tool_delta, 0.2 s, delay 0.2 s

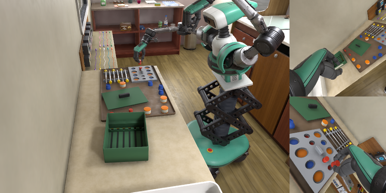R -37 697 1597, 0 100 0, -85 0 -53, 14, tips 15 30 124, 24 58 125, 6 61 125, -10 43 56, -22 42 51. L 208 296 1038, 0 100 0, 100 0 4, 5, tips 15 -32 124, 16 -60 125, 6 -44 75, -10 -40 66, -21 -39 60. Base. Camera 779, 0 54 84, 100 0 0

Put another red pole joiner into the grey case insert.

R494494525500500500486t502514496i498493498m500494498r500500500l500500500 L499500500500500500501t500500500i500499500m500500501r500500500l500500500 B500500500
